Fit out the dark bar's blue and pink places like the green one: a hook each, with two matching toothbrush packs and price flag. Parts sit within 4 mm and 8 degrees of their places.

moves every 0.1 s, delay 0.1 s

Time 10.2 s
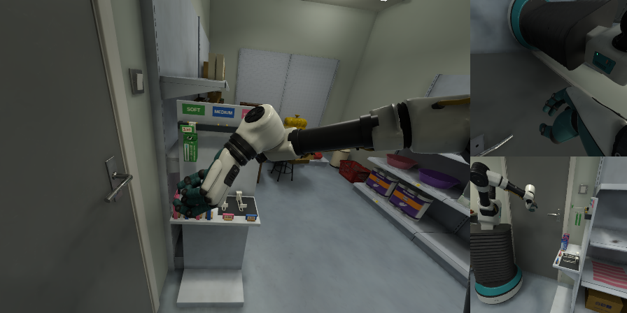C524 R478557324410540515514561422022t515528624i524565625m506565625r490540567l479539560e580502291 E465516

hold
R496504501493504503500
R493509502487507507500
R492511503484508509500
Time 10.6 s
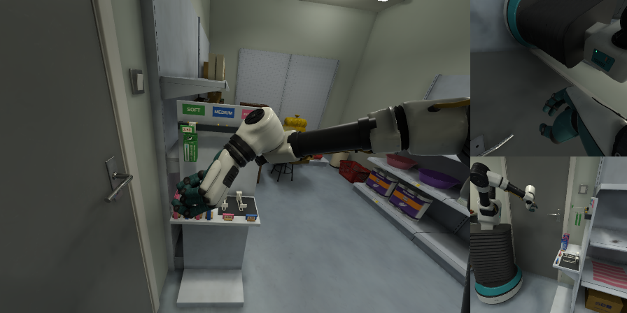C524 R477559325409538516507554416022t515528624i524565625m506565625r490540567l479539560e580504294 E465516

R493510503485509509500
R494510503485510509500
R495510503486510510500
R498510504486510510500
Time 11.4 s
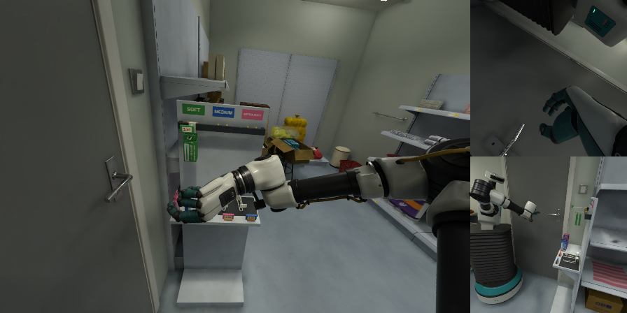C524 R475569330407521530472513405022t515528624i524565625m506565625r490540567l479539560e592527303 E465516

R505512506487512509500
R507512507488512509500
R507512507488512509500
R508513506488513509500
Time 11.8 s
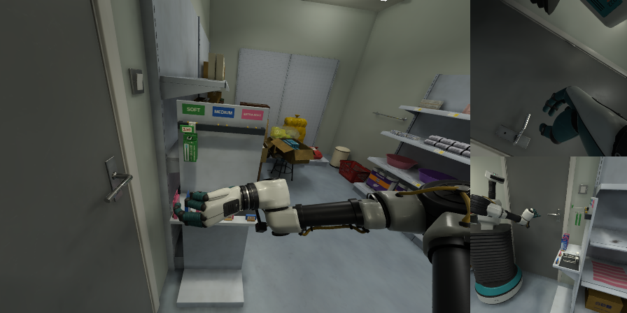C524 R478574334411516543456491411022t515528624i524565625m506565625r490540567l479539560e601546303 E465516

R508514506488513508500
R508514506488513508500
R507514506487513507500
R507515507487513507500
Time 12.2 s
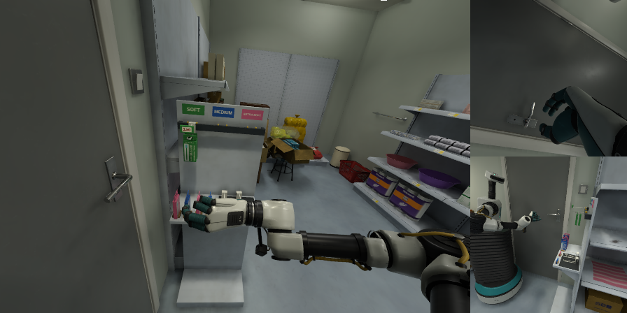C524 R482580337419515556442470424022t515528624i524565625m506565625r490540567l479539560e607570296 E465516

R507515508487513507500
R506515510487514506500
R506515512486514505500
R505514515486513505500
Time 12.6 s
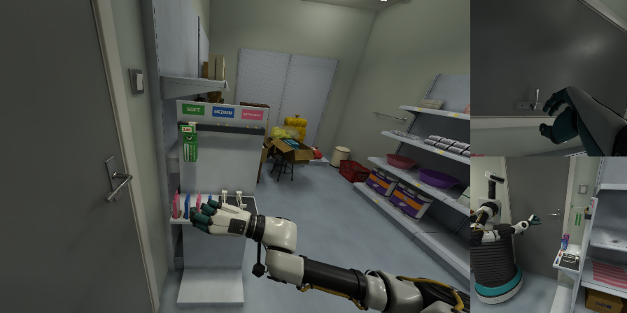C524 R486587342429520568433452444022t515528624i524565625m506565625r490540567l479539560e606593287 E465516

R504515518486514505500
R503515522486514504500
R503515525486514502500
R504514529486514501500
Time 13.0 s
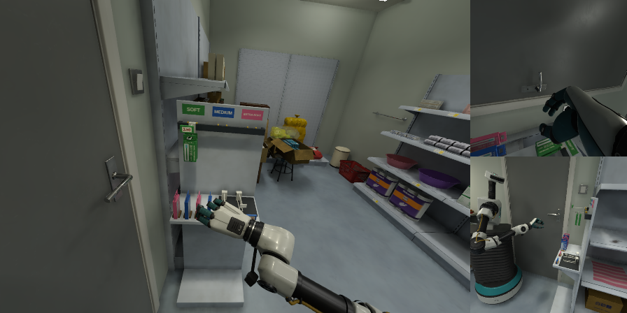C524 R488594352441531575427439469022t515528624i524565625m506565625r490540567l479539560e597613279 E465516

R506513533486514501500
R507512535486514502500
R508511535487515502500
R509510535487515501500
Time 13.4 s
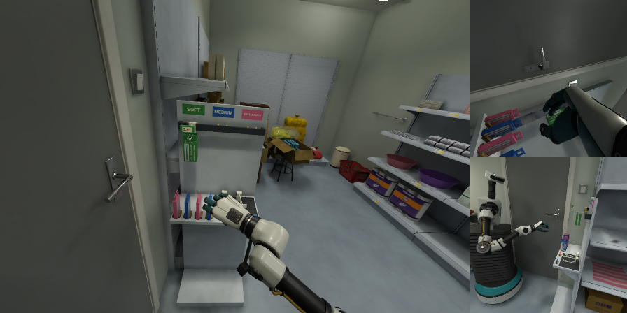C524 R492601366456546577425434497022t515528624i524565625m506565625r490540567l479539560e584623279 E465516

R510508534487515501500
R512507534487515502500
R513507533488515503500
R515506533488515503500
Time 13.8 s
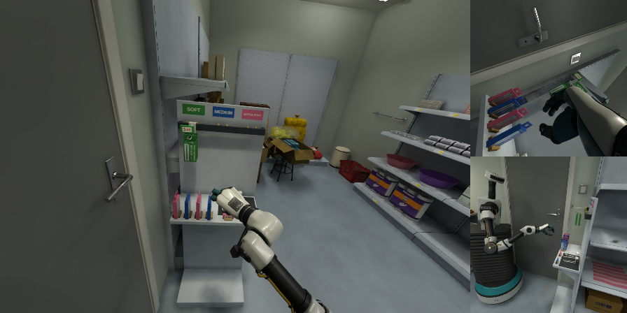C524 R497606381470559575429434525022t515528624i524565625m506565625r490540567l479539560e574627284 E465516

R516506531488515503500
R517505530488516504500
R517505528489516504500
R519505527489516504500
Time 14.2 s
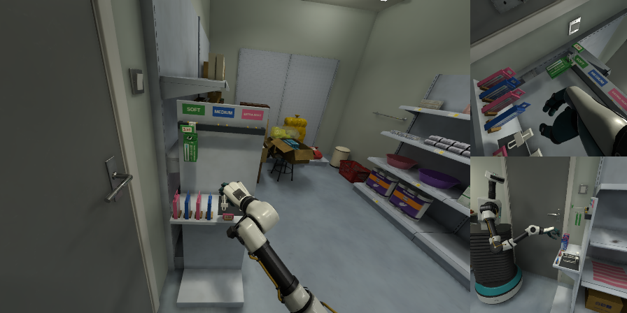C524 R504609394482571568441437550022t515528624i524565625m506565625r490540567l479539560e567627290 E465516

R520506524489516504500
R521506523489516505500
R521507522489516506500
R521509520489515506500
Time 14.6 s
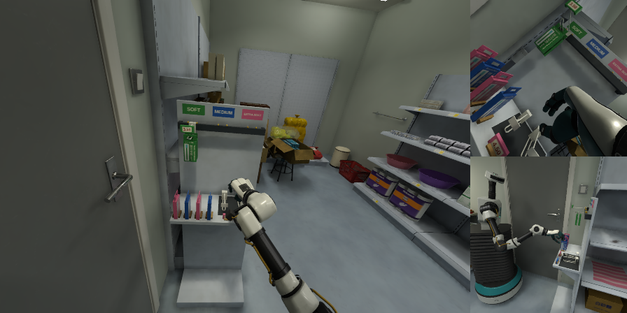C524 R513613404491580559459443571022t515528624i524565625m506565625r490540567l479539560e562624295 E465516

R521512517489515506500
R521516514488514505500
R519518511489512505500
R515516507491509505500
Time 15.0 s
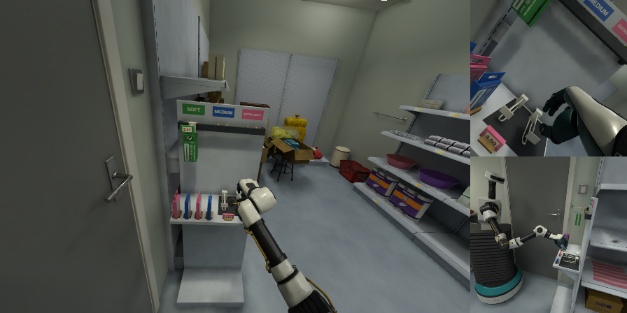C524 R522621410494589546479454586022t515528624i524565625m506565625r490540567l479539560e559622299 E465516

R510513503493506504500
R506507500496503502500
hold
hold
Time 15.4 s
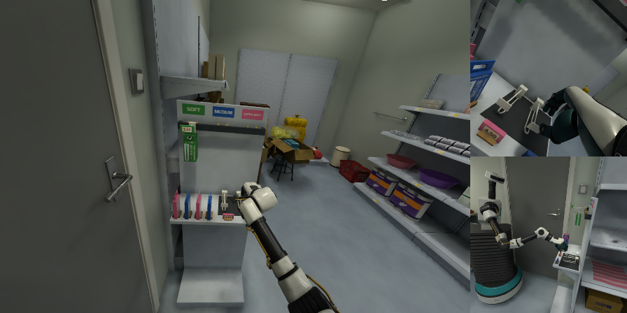C524 R525625411493591540485459590022t515528624i524565625m506565625r490540567l479539560e560621300 E465516

hold
R499498499
R499499499
R498505499
R497513500500500499500
R498517500
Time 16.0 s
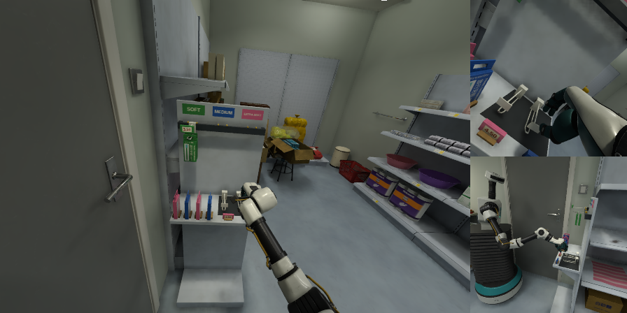C524 R524627411493591540485459590022t515528624i524565625m506565625r490540567l479539560e559622299 E465516

R499516499t500504500i500497500m500497500
R500514498t500505499i500499500m500499500r500500499l500500499
R499512498t500503500i500497500m500497500
R499506499t500504499
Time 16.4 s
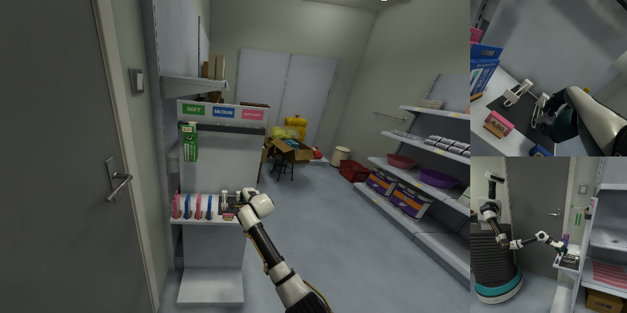C524 R524634411494592540485460590017t515532624i524564625m506563625r490540566l478539559e558624297 E465516

Rt500500501l501500500
R500498499t500504499i500498499m500498499
Rt500502500i500496500m500496500
Rt500504500
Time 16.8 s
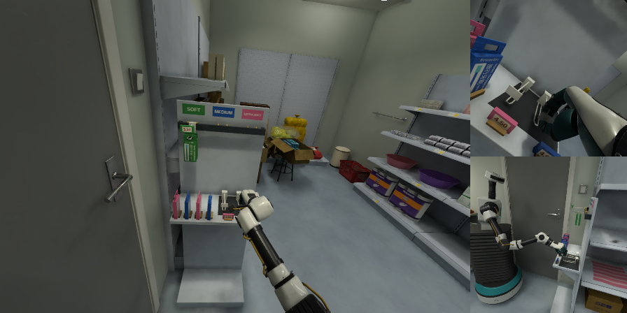C524 R524636411494591540485460590011t515535624i524560625m506560625r490540566l479539559e557624297 E465516

Rm500496501
Rt500503500i500496500m500496500
Rt500504500i500496500m500495500
Rt500504500i500496500m500495500
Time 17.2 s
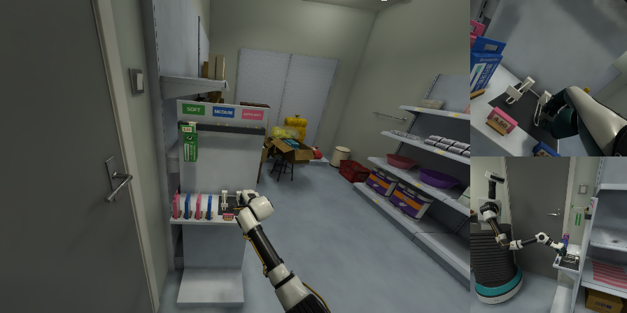C524 R524636411494591540485460590003t515538624i524556625m506555625r490540566l479539559e557624297 E465516

Rt500504500i500495500m500495500
Rt500501500i500498500m500499499
Rt500506498i499498499m500497498
Rt501512496i498496498m500495497r500500497l500500498
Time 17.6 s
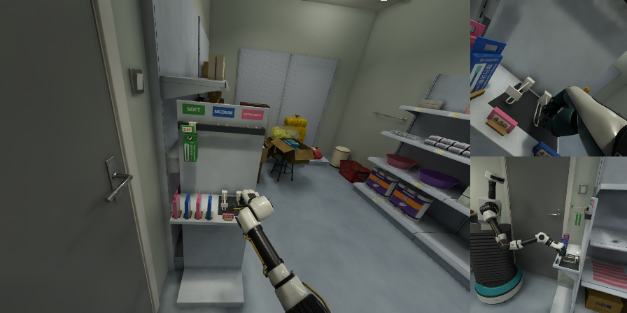C524 R524636411494591540485460590000t515539625i524554626m506554626r490540566l479539559e557624297 E465516

Rt501515494i498494497m500493496
Rt501513495r500500497l501500497
Rt501513495i499493497m499492496r500500497
Rr500500497l501501498
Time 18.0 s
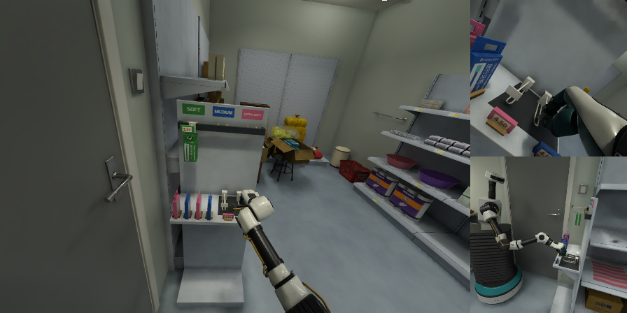C524 R524636411494592540485460590000t515541624i523554625m507554625r490540562l479539556e557624297 E465516

Rr500500497l500500498
hold
Rr500501497l500500498
hold
R500497499
Rr499501498l500501498
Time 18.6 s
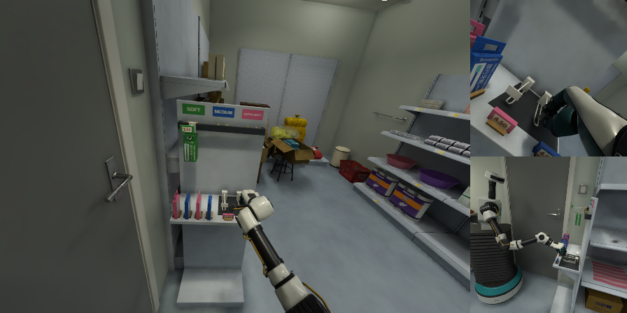C524 R524636411494592540485460590000t515541624i524554625m506554625r491541558l479540553e557624297 E465516

hold
R500497499
Rr500502499l500501499
hold
R500492498
R500481496
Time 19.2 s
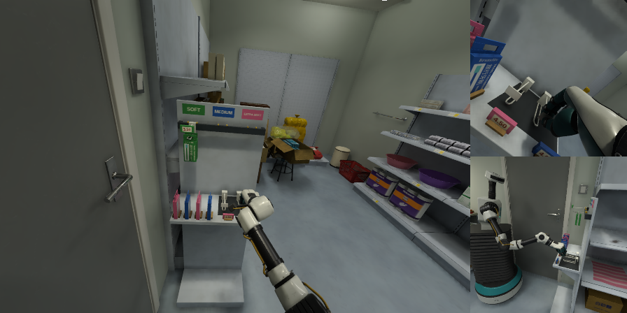C524 R524635411494592540485460590000t515541624i524554625m506554625r490543556l478542551e558624297 E465516

R500470494
R500463492
R500458491
R500451488501501500500
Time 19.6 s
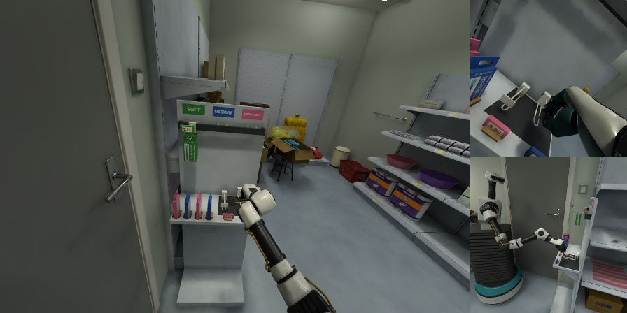C524 R524624409494591540485460590000t515541624i524554625m506554625r490543556l478542551e560621300 E465516

R501446487501502500500
R501444486
R502444486500502500500
R501444487
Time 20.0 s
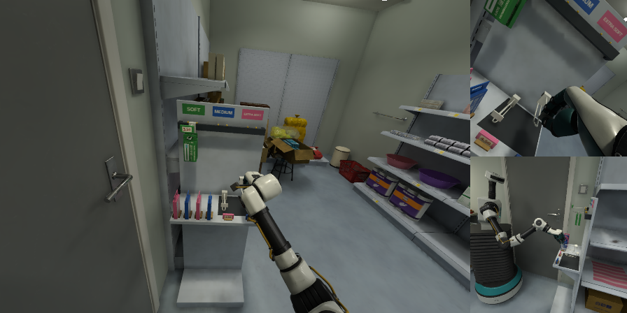C524 R525603404495591541487459590000t515541624i524554625m506554625r490543556l478542551e561615306 E465516

R501445489501502500500
R501446492
R501447494500502500500
R501447496500502500500
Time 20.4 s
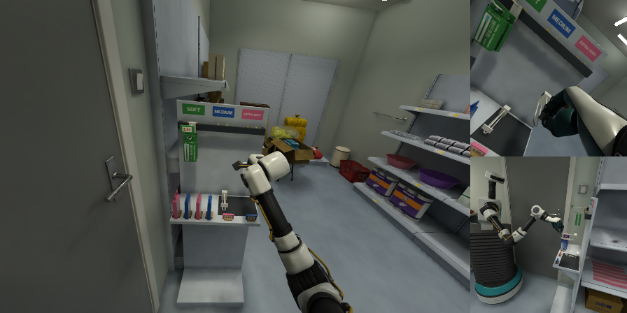C524 R525581401495591542489458590000t515541624i524554625m506554625r490543556l478542551e555606314 E465516

R500449498
R500450500501501499500
R501451501501502499500
R500451502501502500500
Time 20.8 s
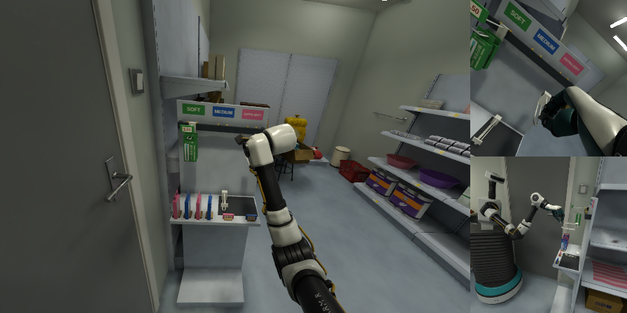C524 R526561401497591542491458590000t515541624i524554625m506554625r490543556l478542551e543594322 E465516

R500452503501502500500
R500452504
R500459507501501500500
R500471512
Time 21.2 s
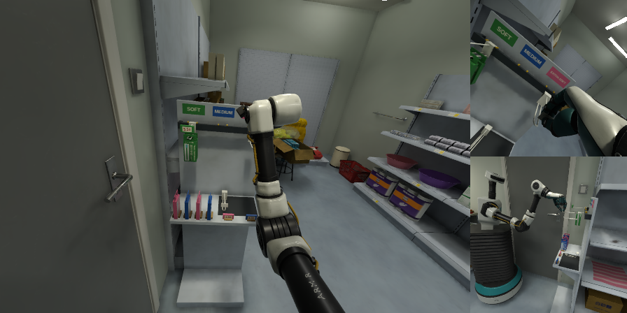C524 R526542403497591542493458590000t515541624i524554625m506554625r490543556l478542551e532577327 E465516

R500484512
R499492506
hold
hold
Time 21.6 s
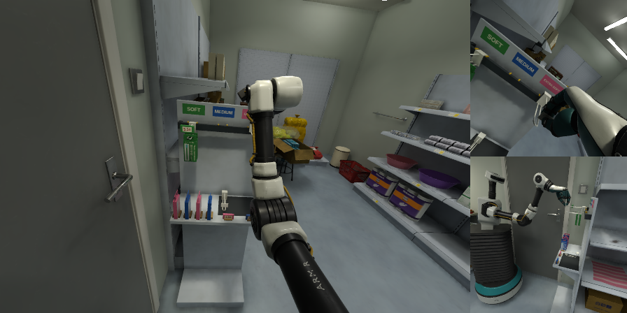C524 R526536407497591542493457590000t515541624i524554625m506554625r490543556l478542551e530572327 E465516

hold
Rt502513495m499492496
hold
R500498498
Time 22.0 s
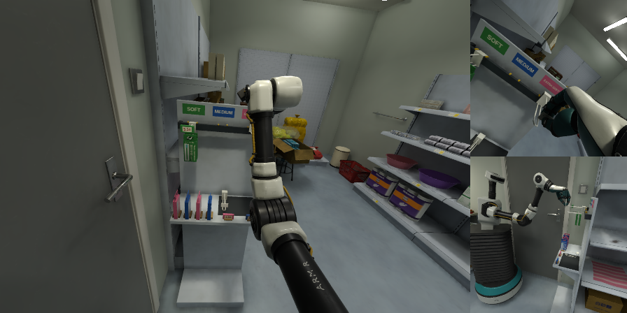C524 R526536407497590543493457590000t515541624i524554625m506553625r490543556l478542551e530572327 E465516

R500499498
hold
R500498498
hold
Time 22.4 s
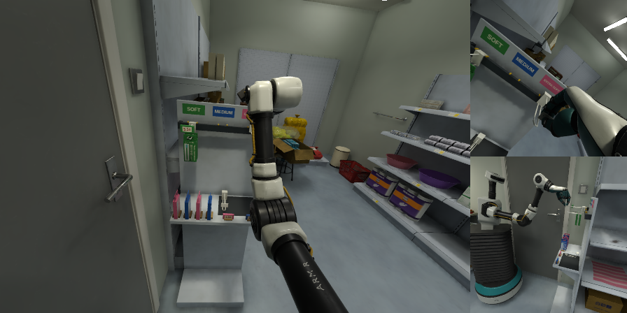C524 R526537407498590543493457590000t515541624i524554625m506553625r490543556l478542551e530573327 E465516

hold
R500496504498500499500
R500496509497500498500
R499498510497500499500
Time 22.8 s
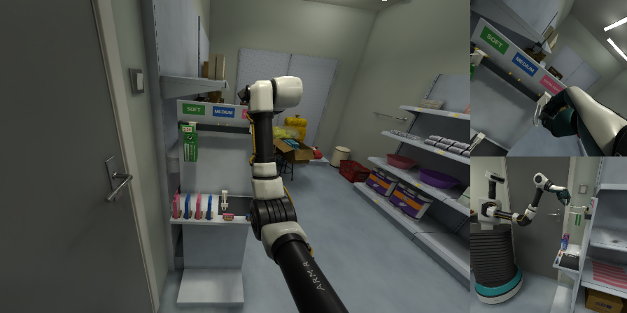C524 R526536408498591541493459591000t515541624i524554625m506553625r490543556l478542551e529570327 E465516

R499500507498500500500
R499500505498500500500
R499501503498500500500
R499500502497500499500
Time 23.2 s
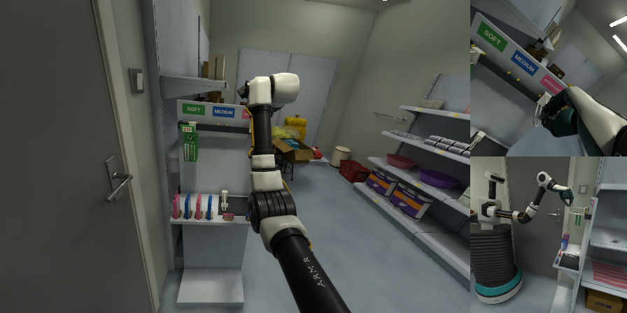C524 R526537412499593537493463593000t515541624i524554625m506553625r490543556l478542551e528567328 E465516

R499499501497500499500
R499500500
R500504499
R500507498
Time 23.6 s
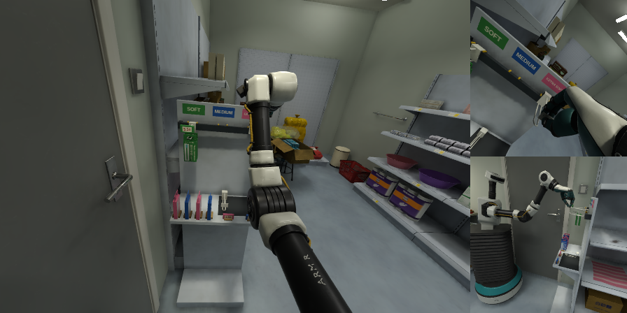C524 R526538413500594534492466594000t515541624i524554625m506553625r490543556l478542551e528565328 E465516

R500509497501500501500
R500509497502500500500
R500508497502500500500
R500507497502500500500
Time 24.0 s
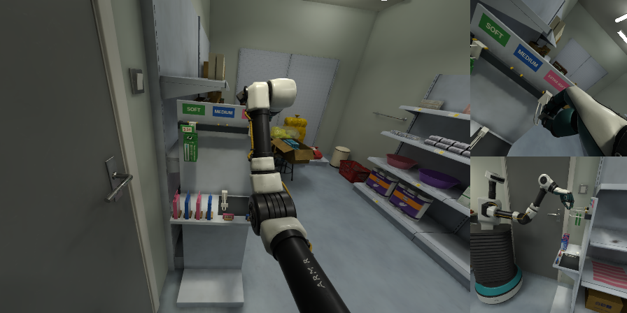C524 R526543412499593536493464593000t515541624i524554625m506553625r490543556l478542551e530571327 E465516

R500505497503500500500
hold
hold
R499498498
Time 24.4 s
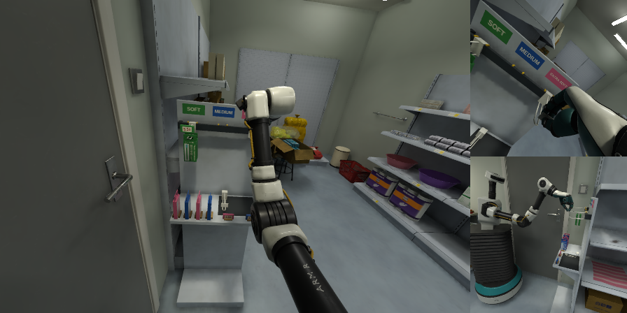C524 R526545412499592538493462592000t515541624i524554625m506553625r490543556l478542551e531575327 E465516

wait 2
Rt501507498i499497499m500496498
Rt499500500i500499500m500499500
Rt500498500i500502500m500502500
Rt500496500i500504500m500504500
Rt500493500i500507500m500508500r500499502l500499501
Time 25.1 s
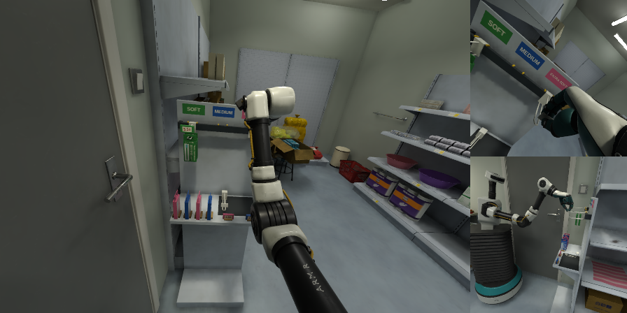C524 R526545412499592538493462592001t515539624i524555625m506555626r490543556l478542551e531575327 E465516

Rt500493500m500507500r500497503l501497503
Rt500496500r500498506l501498505
Rr500499504
R500492498t500497500i500503500m500503500l500500502
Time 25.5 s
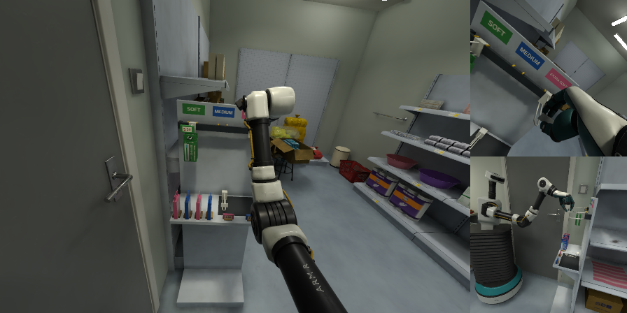C524 R526545412499592538493462592015t515532624i524561625m506562626r490540560l479539555e531575327 E465516

R500480497r500501504l500501503
R500475486t500497500i500503500m500503500
R501480467t500498500l500500503
R499498459r500500502
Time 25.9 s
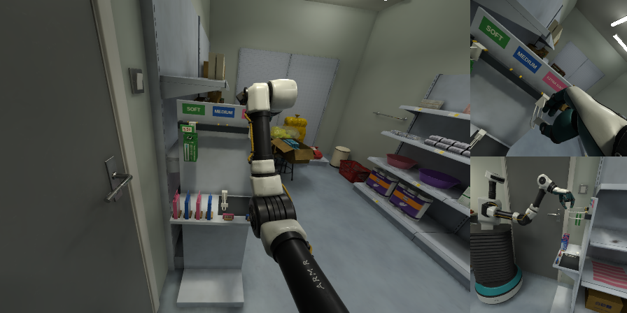C524 R526538408499592538493462592021t515529624i524565625m506565626r490541564l478540558e530571327 E465516

R493520464500500501500r500499501
R487539476
R484549486
R483551493
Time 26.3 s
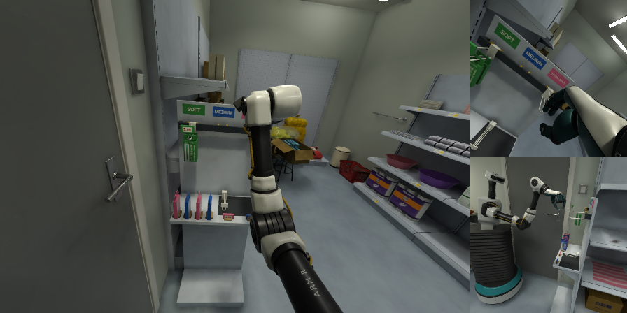C524 R523548396499592539493461592022t515528624i524565625m506565626r490540566l478539559e533588324 E465516

R482551496500501500500
R482552498
R482552500500500501500
R483550504501500501500
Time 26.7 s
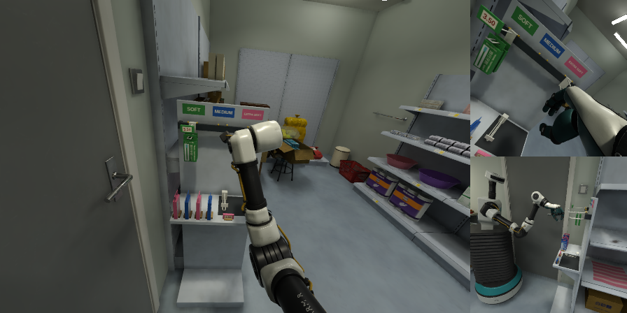C524 R516570395499592539494461592022t515528624i524565625m506565626r490540566l478539559e534605316 E465516

R482551506
R482551509
R482550511
R483549513501501501500
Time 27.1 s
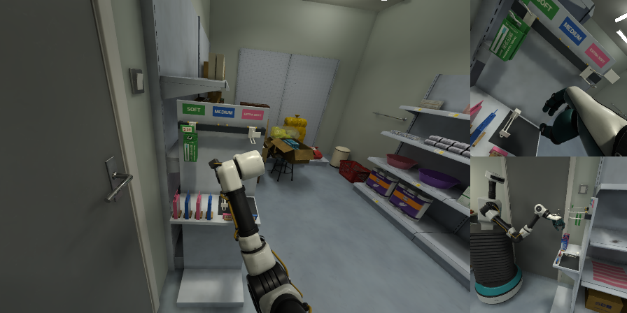C524 R509592399498592540494460592022t515528624i524565625m506565626r490540566l478539559e533616307 E465516

R483548514
R485548514
R488546514
R492540512
